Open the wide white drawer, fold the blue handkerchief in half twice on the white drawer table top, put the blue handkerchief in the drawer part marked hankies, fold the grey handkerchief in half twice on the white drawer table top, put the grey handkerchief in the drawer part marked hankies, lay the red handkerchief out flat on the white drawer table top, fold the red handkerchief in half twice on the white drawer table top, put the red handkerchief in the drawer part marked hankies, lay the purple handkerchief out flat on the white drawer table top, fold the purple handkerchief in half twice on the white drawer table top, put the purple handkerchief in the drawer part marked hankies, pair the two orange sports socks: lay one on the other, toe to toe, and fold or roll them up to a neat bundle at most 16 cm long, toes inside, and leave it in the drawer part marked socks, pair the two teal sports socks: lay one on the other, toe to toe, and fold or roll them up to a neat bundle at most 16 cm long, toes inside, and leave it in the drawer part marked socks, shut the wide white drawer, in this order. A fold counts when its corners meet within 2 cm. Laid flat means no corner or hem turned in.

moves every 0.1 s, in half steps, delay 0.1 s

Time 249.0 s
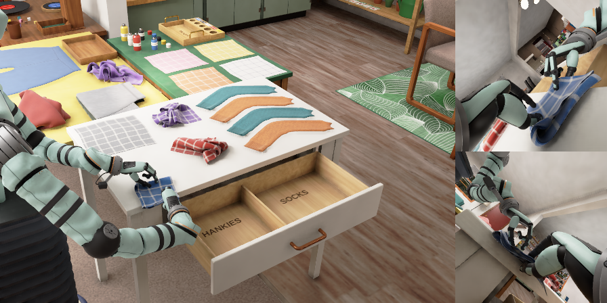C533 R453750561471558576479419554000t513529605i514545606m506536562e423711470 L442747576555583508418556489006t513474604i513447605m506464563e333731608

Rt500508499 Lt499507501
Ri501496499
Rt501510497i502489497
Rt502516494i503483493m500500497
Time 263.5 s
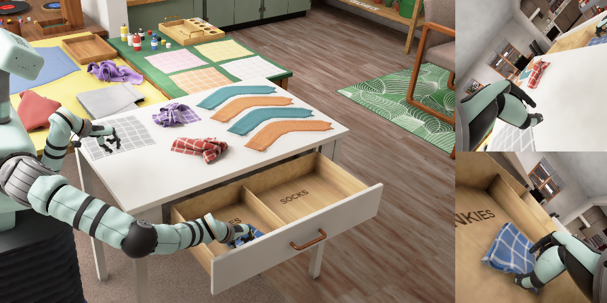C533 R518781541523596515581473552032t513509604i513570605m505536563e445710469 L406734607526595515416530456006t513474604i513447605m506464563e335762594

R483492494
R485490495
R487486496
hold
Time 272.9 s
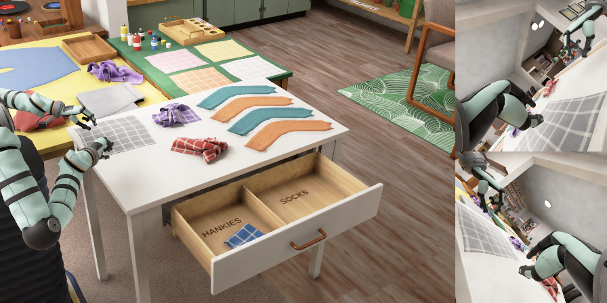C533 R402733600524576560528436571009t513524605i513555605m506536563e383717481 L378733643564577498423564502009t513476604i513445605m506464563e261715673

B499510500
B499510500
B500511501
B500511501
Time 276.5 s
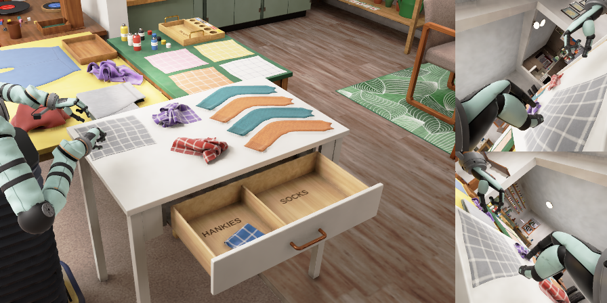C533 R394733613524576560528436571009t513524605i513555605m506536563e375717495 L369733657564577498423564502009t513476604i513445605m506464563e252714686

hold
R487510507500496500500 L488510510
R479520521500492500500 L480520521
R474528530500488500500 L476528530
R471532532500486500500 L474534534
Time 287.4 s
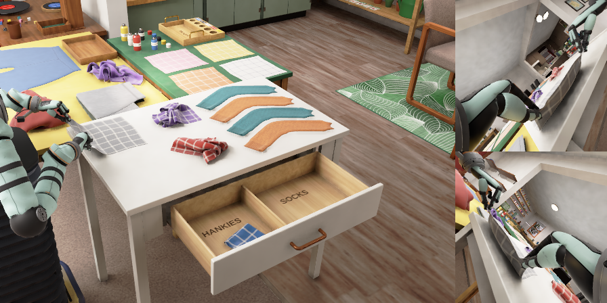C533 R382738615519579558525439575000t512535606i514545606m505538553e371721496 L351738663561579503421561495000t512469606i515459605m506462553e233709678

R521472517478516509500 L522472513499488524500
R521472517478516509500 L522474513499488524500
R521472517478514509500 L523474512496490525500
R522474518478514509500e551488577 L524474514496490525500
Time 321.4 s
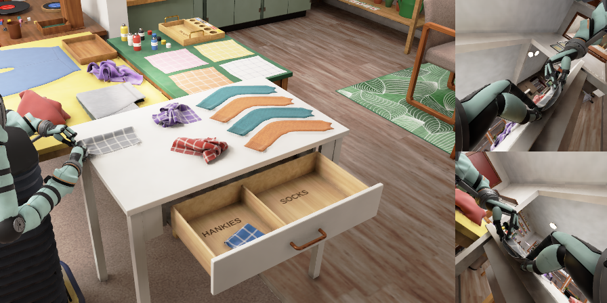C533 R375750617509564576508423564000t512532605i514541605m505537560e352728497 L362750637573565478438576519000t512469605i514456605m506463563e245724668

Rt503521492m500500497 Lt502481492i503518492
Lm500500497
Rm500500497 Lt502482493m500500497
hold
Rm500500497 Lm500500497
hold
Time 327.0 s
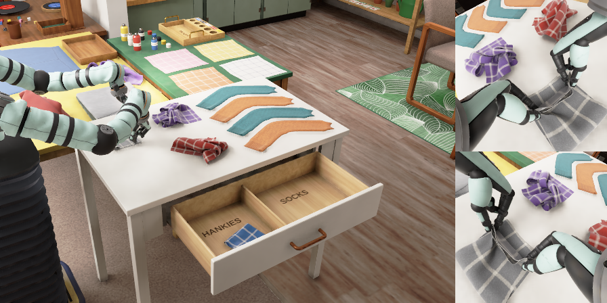C533 R415746644443582495564548560000t511533605i514542605m505538553e406694556 L404743664473582450419453466000t511468605i514457605m506462553e320707678

hold
hold
hold
hold
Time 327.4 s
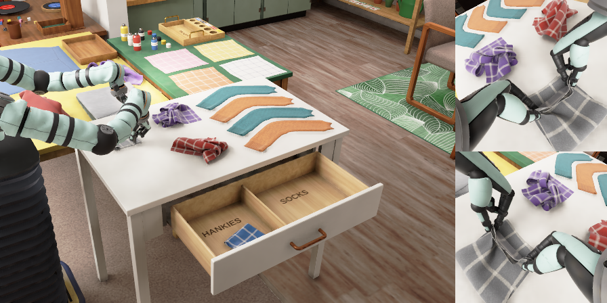C533 R415746644443582495564548560000t511533605i514542605m505538553e406694556 L404743664473582450419453466000t511468605i514457605m506462553e320707678

hold
hold
hold
hold
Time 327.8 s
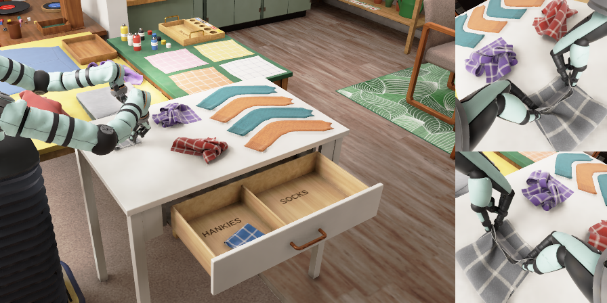C533 R415746644443582495564548560000t511533605i514542605m505538553e406694556 L404743664473582450419453466000t511468605i514457605m506462553e320707678

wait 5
Rt503518493i503483492 Lt504483494i503515494
R497496496t503508497i501494497m500499504 L496496498t503493497i501505498m500501503
R499496497t502494499i499509500m500500506 L498496499t502505499i499490500m500502506
R500496500t502489499i498514500m500499508 L499496502t502509499i498485500m500501506
R500496500t503488500i499515500m500499506 L499496502t502510500i498483500m500500505
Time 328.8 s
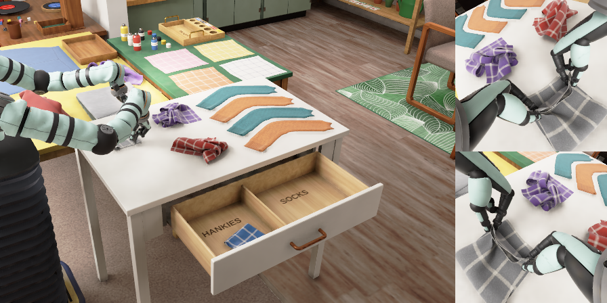C533 R416746644443582495564548560000t510532605i514544605m506537556e406694556 L404743664473582450419453466000t511470604i514457605m506463556e320707678

R502496501t501492500i499509500 L500496500t501507501i499490500m499500504
R504496502t500497500 L504496502t500502500i500497500
R506496505 L506496505
R510496507i500499500 L510496507i500501500m500500501
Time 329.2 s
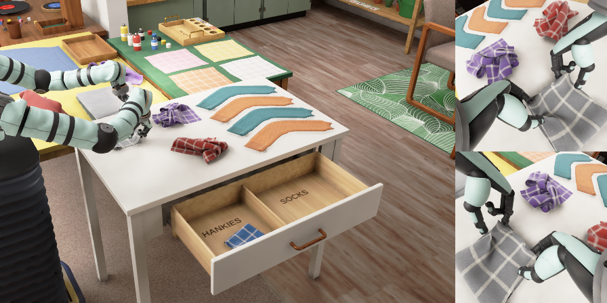C533 R417745645443582495564548560012t513522604i513557605m506536562e406694558 L405742665473582450419453466013t513478605i513442605m505464562e321706678

R513496509 L512496508
R513496509 L514496507500500500500
R513494506 L512496508
R512492504502502496500 L507492508502500496500
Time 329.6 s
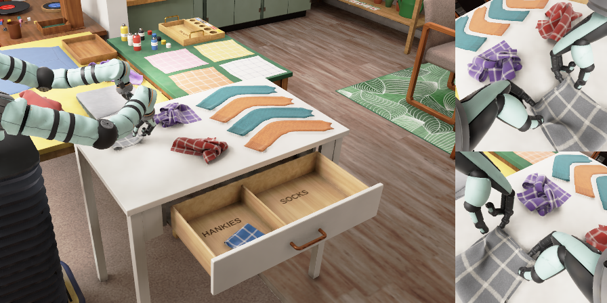C533 R421745647443582495564548560012t513522604i513556605m506536562e405692562 L409742667472582450419452466012t513478604i513443605m505464562e325703677

R511490501504502493500 L504490509504498493500
R512482499507504490500 L502484510506496492500
R513476497508504488500 L497480510507496490500
R512470495508504488500 L497478510506496487500
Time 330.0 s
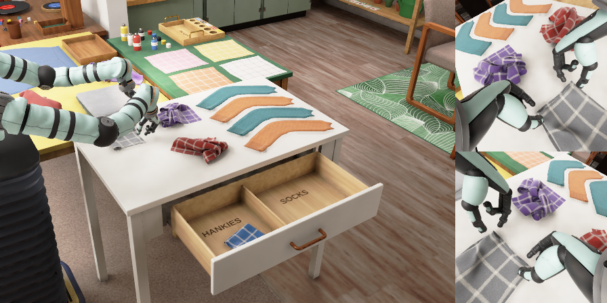C533 R425742649447585499568543560012t513522604i513556605m506536562e407691561 L412740670477585453417457463012t513478604i513443605m505464562e325702678

R512468495507504490500 L497476510505496489500
R504480496504504493500 L495484506
L496494500501498498500
hold
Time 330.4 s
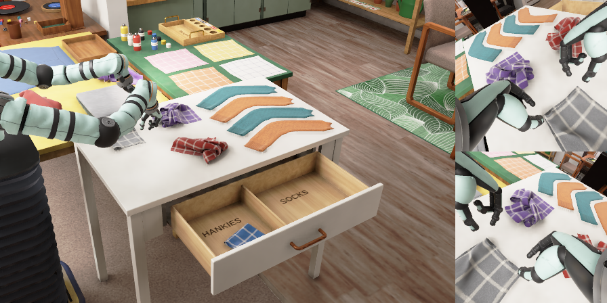C533 R427737648453588503572536560012t513522604i513556605m506536562e408689558 L412736673483588455416463460012t513478604i513443605m505464562e323702680

hold
R488498496505496494500 L493498496504502497500
R479496496509494487500 L493496496508502497500
R470496496512492481500 L492494498511502496500
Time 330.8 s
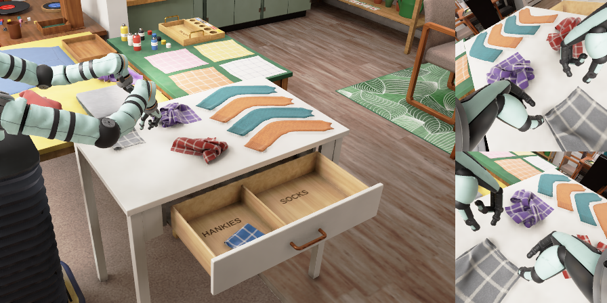C533 R427737648455589504572533561012t513522604i513556605m506536562e408690557 L412736673484588456415465460012t513478604i513443605m505464562e323702680

R463494497516488477500 L489492499512504495500
R462496496519488476500 L486490502512504495500
R463496497517488475500 L483486503514502494500
R465498498516488477500 L480482504514502494500
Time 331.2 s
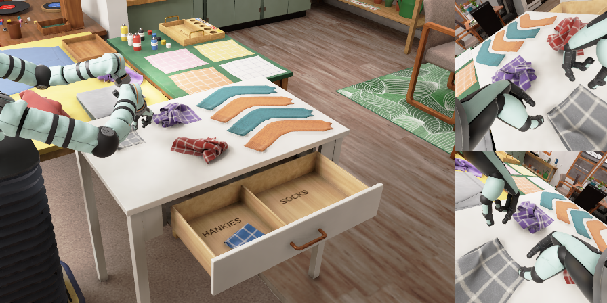C533 R421736649470595512571514569012t513522604i513556605m506536562e408694550 L411735673486592464413471459012t513478604i513443605m505464562e321703681

R466498496516488477500 L478480504513504496500
R466500496517488475500 L478480504513504496500
R469502496517488475500 L476478504513504496500
R473502496517488475500 L473474505512504495500
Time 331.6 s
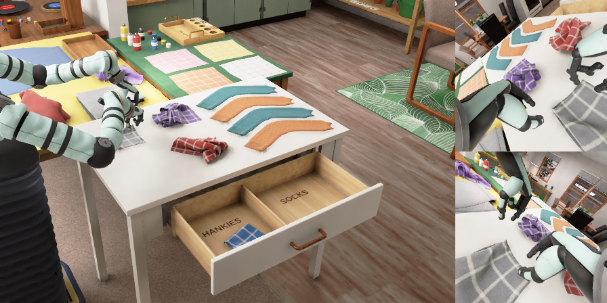C533 R414736649489597524564489576012t513522604i513556605m506536562e405701543 L407730675490597477411481458012t513478604i513443605m505464562e316704685

R475502496519488476500 L470472505512504495500
R477502497519488476500 L470472505513502496500
R479502496517488475500 L468470506513502496500
R482502496517488475500 L466468505514504494500
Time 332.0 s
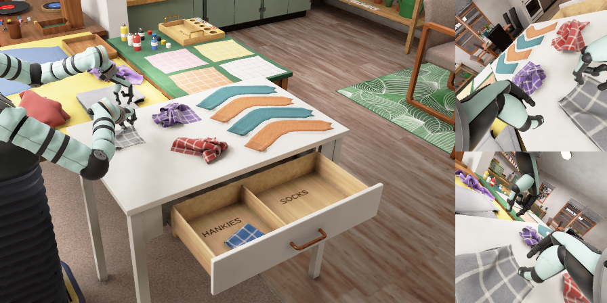C533 R411736649502594535554470578012t513522604i513556605m506536562e402706539 L402725677494599485410488459012t513478604i513443605m505464562e312704688

R484502496517488475500e491512491 L466466505513504496500
R486502497517488475500 L466466505513504496500
R490504497516488477500 L465464507513504493500
R493510496513492484500 L460460509511504487500
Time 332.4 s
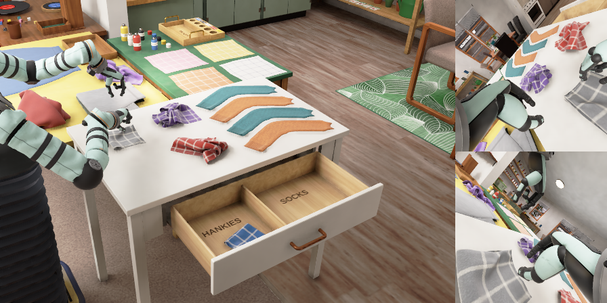C533 R408736649516587547539451578012t513522604i513556605m506536562e398711534 L395718679498600496408497461012t513478604i513443605m505464562e307703692

R496518496507494490500 L452454507512506481500e465504512
R496534498 L443446507512510477500
R496546498501500498500 L438442507511510474500
R496542498 L447450507508508479500
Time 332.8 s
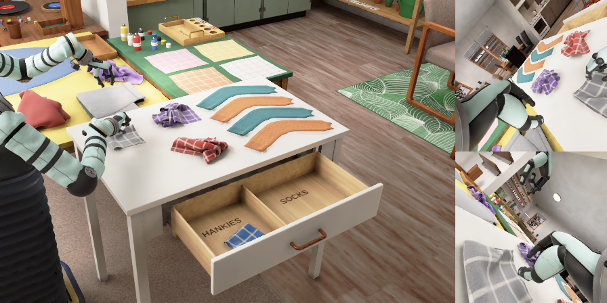C533 R408740649521582553531443576012t513522604i513556605m506536562e394715532 L386707682512599505407513466012t513478604i513443605m505464562e296703696

R496530498 L462464505505506485500
R496516498 L479482501
hold
hold
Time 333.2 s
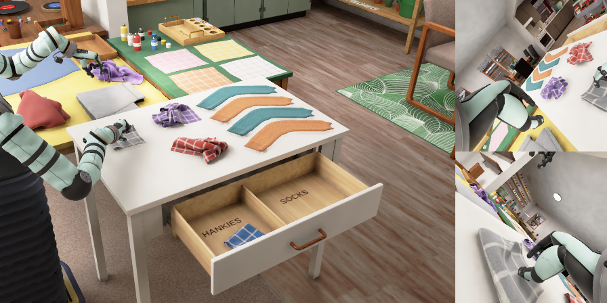C533 R408746649522582553531443576012t513522604i513556605m506536562e391719532 L378699683525597508408526471012t513478604i513443605m505464562e286703699

R499500497
hold
L497498496
hold
hold
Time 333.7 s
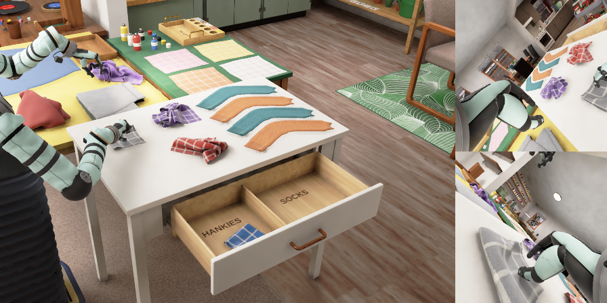C533 R408746649522582553531443576012t513522604i513556605m506536562e391719532 L378699683524597508408526471012t513478604i513443605m505464562e287702699

hold
hold
hold
L497498496
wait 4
R497504496
hold
R498504499
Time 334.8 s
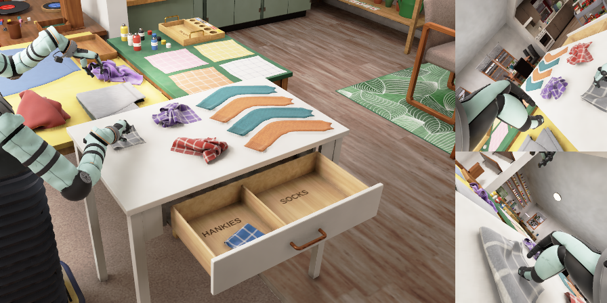C533 R408747649522582553531443576011t513523604i513556605m506536562e390719532 L378699683524597508408526471012t513478604i513443605m505464562e287702699

hold
hold
R504502488
R511502479t500498501
R518502469
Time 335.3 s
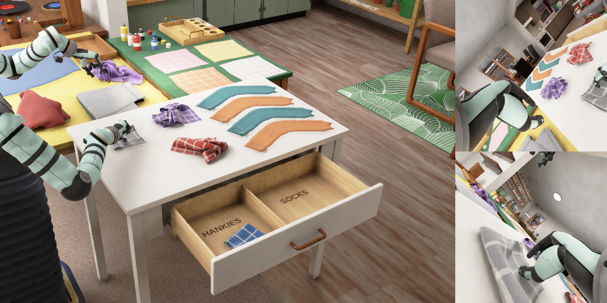C533 R409747647522582553531443576010t513524604i513556605m506536562e391718530 L378699683524597508408526471012t513478604i513443605m505464562e287702699

R521500462t499497501
R523502458t499496500
R524502456t499496500
R523502458
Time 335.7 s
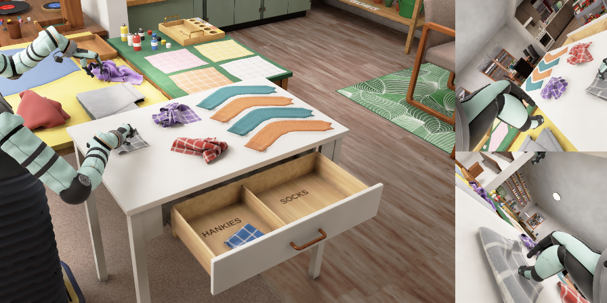C533 R413747641522582553531443576010t513524604i513556605m506536562e392716524 L378699683524597508408526471012t513478604i513443605m505464562e287702699

R523502458
R525502459t499496501
R525502459e519476485
R522502460t498496501e518476487
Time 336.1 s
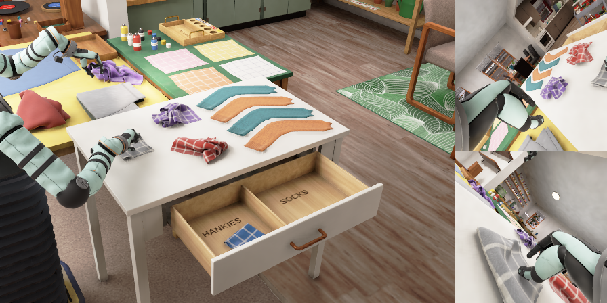C533 R420747631521582553531443576011t513522604i513556605m506536562e394711514 L378699683524597508408526471012t513478604i513443605m505464562e287702699

R522504460
R525504459
R524504456
R523504458
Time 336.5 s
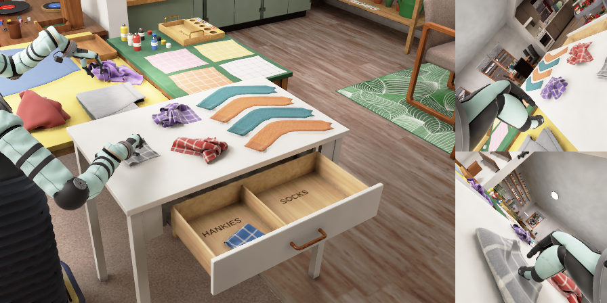C533 R424747623521582553531443576011t513523604i513556605m506536562e395708509 L378699683524597508408526471012t513478604i513443605m505464562e287702699

R525504459
R523504458t499495500
R523504458
R525504459t499494501
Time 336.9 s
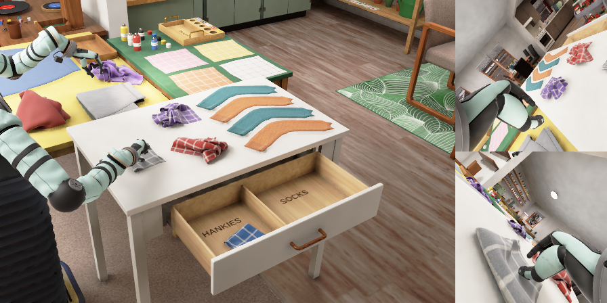C533 R430747614521582553531443576010t513523604i513556605m506536562e394705503 L378699683524597508408526471012t513478604i513443605m505464562e287702699

R523504458
R523504458
R523504458
R525504459
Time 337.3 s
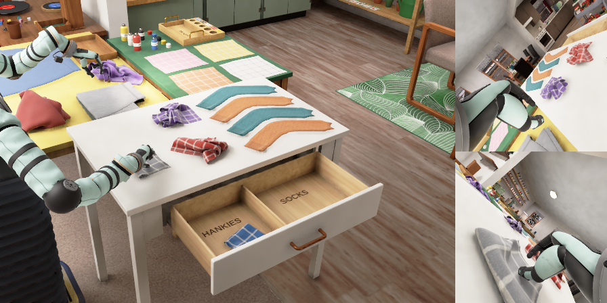C533 R436747606521582553531443576011t513523604i513556605m506536562e393701497 L378699683524597508408526471012t513478604i513443605m505464562e287702699

R525504459t499494501
R523504458
R523504458
R523504458
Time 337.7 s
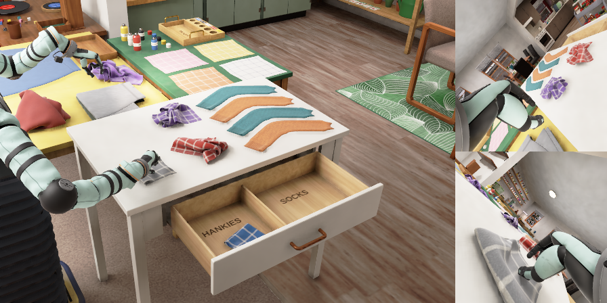C533 R441747597521582553531443576011t513522605i513556605m506536562e392698493 L378699683524597508408526471012t513478604i513443605m505464562e287702699

R523506458
R523506458
R523504458
R523504458
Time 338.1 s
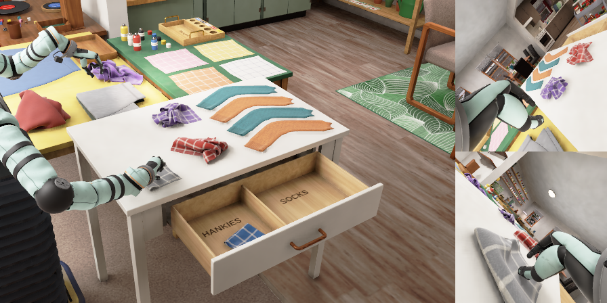C533 R448747587521582553531443576011t513523605i513556605m506536562e392694489 L378699683524597508408526471012t513478604i513443605m505464562e287702699

R523506458t498494500
R523506458
R521504459t498493500
R517504466
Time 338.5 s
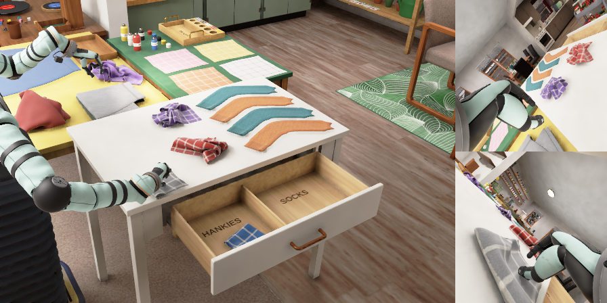C533 R453747579521582553531443576011t513522604i513556605m506536562e391691487 L378699683524597508408526471012t513478604i513443605m505464562e287702699

R512504477
R504504488
R498504495
hold
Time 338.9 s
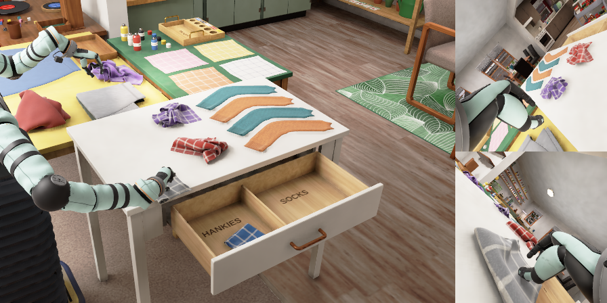C533 R456747575521582553531443576012t513522604i513556605m506536562e392690487 L378699683524597508408526471012t513478604i513443605m505464562e287702699

hold
R497506496t499494501
R499506493
R500506491
R500506491
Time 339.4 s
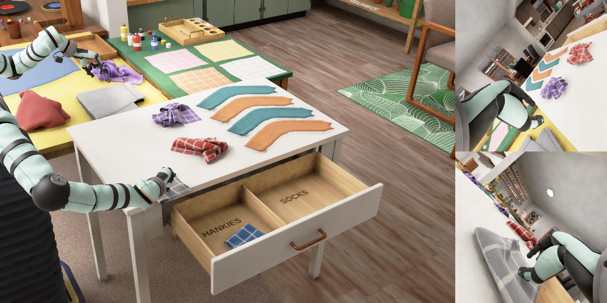C533 R456747574521582553531443576012t513522604i513556605m506536562e392690487 L378699683524597508408526471012t513478604i513443605m505464562e287702699

Rt498494502
hold
hold
hold
hold
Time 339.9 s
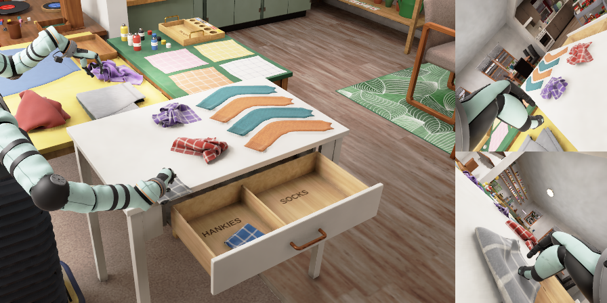C533 R457747573521582553531443576011t513523605i513556605m506536562e392690487 L378699683524597508408526471012t513478604i513443605m505464562e287702699

R498490499
R498472499
R498460499t499498499
R496460498t501503499
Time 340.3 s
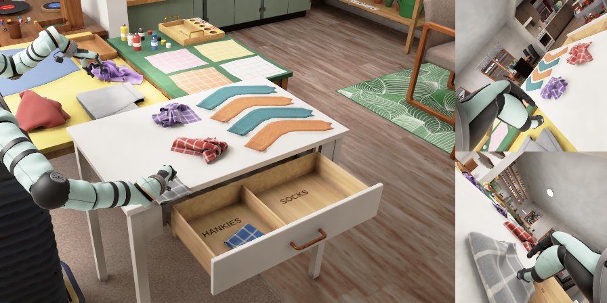C533 R457743573521582553531443576017t511517606i513556605m506536562e392688486 L378699683524597508408526471012t513478604i513443605m505464562e287702699

R494474499t501505499
hold
hold
hold
hold
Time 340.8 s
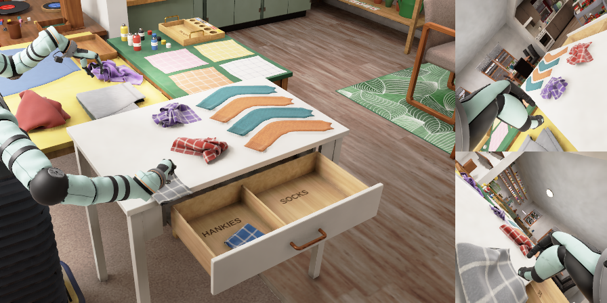C533 R457738573521582553531443576012t512522605i513556605m506536562e392684484 L378699683524597508408526471012t513478604i513443605m505464562e287702699

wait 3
R494500499
R493500501 B500499500
R492500503 B500498500
R492502503 B500497500
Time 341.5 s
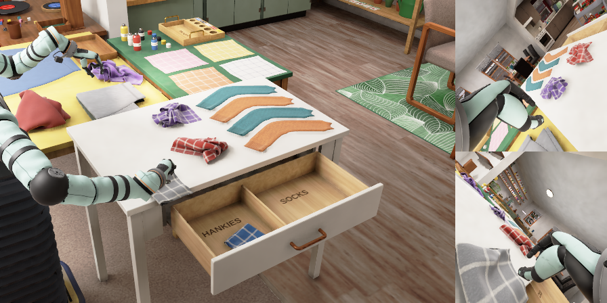C533 R457738573522582553531443576012t512522605i513556605m506536562e392684484 L378699683524597508408526471012t513478604i513443605m505464562e287702699

R491502504 B500495500
R489500508 B500494500
R489500508 B500493500
R487500509 B500492500
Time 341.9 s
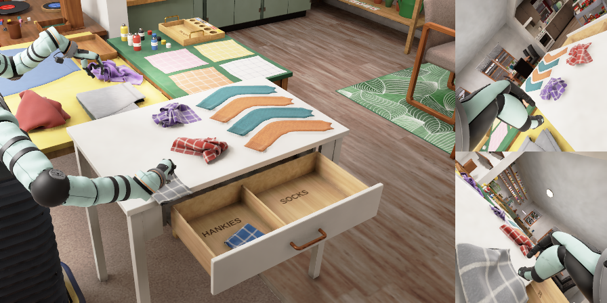C533 R457738574522582553531443576012t512522605i513556605m506536562e394684483 L379699681524597508408526471012t513478604i513443605m505464562e288702697

R485500513 B500492500
R484502514 B500491500
R483500516 B500489500
R485500517 B500488500
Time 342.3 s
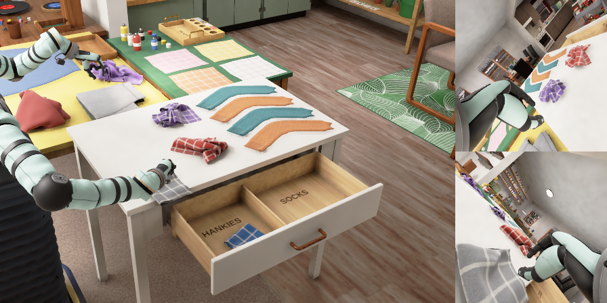C533 R457738574521582553531443576012t512522605i513556605m506536562e396685480 L381699678524597508408526471012t513478604i513443605m505464562e290702694

R485502517 B500488500
R481502520 B500487500
R479500521 B500486500
R479500521 B500486500
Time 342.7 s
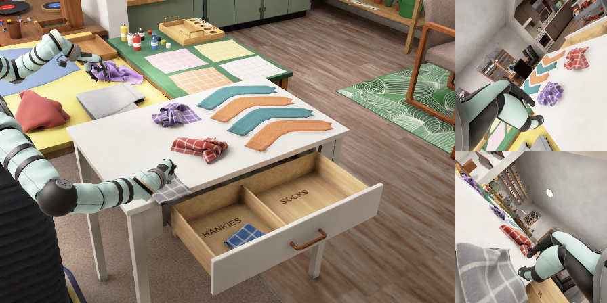C533 R457738574522582553531443576012t512522605i513556605m506536562e399686477 L384699674524597508408526471012t513478604i513443605m505464562e293702690

R480502521 B500486500
R479502525 B500485500
R479500525 B500484500
R479500525 B500483500
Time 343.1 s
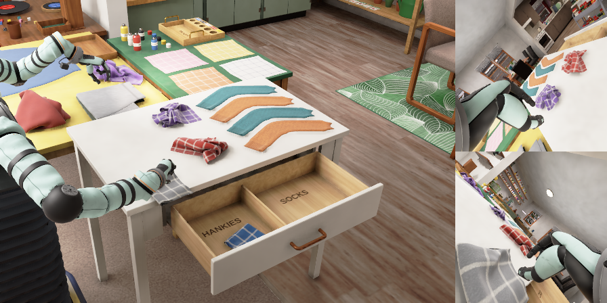C533 R457738574522582553531443576012t512522605i513556605m506536562e403688473 L387699668524597508408526471012t513478604i513443605m505464562e296702684

R479500525 B500483500
R479502525 B500484501
R476502526 B500483501
R476500526 B500483500
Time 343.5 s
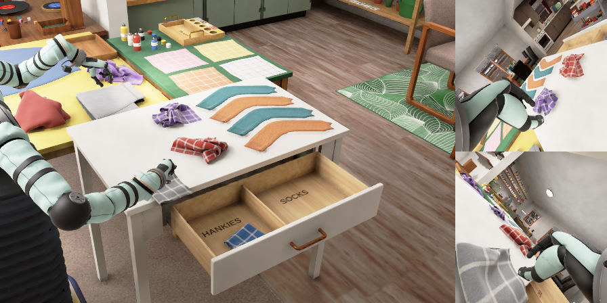C533 R457738574521582553531443576012t512522605i513556605m506536562e409691468 L392699661524597509408526471012t513478604i513443605m505464562e301702676

R478500527 B500483500
R478500527 B500483500
R479500525 B500483500
R479500525 B500484500
